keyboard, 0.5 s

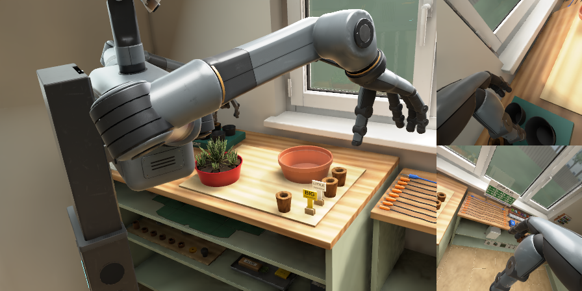R 272 316 745, 0 100 0, 90 0 44, 96, tips 17 -13 122, 29 106 123, 6 107 125, -18 107 121. L -30 595 1718, 0 100 0, -93 0 -36, 78, tips 17 1 124, 28 -93 125, 6 -94 125, -13 -40 66. Base. Camera 1520, -4 39 92, 99 10 0

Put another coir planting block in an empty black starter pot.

L> d68 r3 s94 e3 l1
